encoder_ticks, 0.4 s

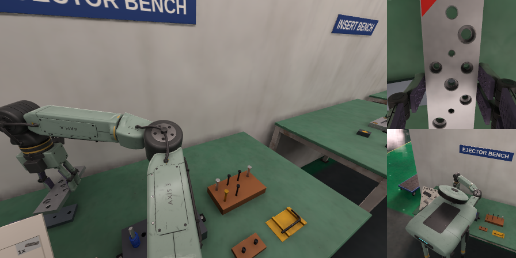R joints 12 108 -82 86 -72 99 82, 681 303 96, 0 0 -100, -9 -100 0, 58. Torso joints 590. Base. Camera 244 -24 495, 84 -24 -49, -27 -96 0
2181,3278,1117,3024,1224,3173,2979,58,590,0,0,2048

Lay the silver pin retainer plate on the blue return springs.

2304,3264,1202,3128,1236,3221,2620,46,590,0,0,2048
